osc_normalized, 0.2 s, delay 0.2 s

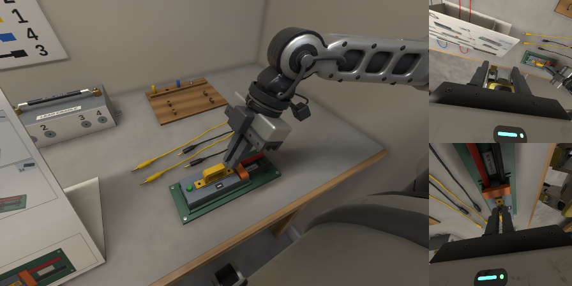R 287 -185 81, 2 41 -91, -100 5 0, 8. L 354 119 342, 0 0 -100, 0 -100 0, 50. Base. Head -30 47. Camera 109 -40 374, 59 -34 -73, -50 -86 0

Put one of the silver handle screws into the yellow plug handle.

[0.005, -0.003, -0.024, 0.000, 0.000, 0.000, 1.00, 0.000, 0.000, 0.000, 0.000, 0.000, 0.000, 0.09, 0.000, 0.000, 0.000, 0.000, 0.000]
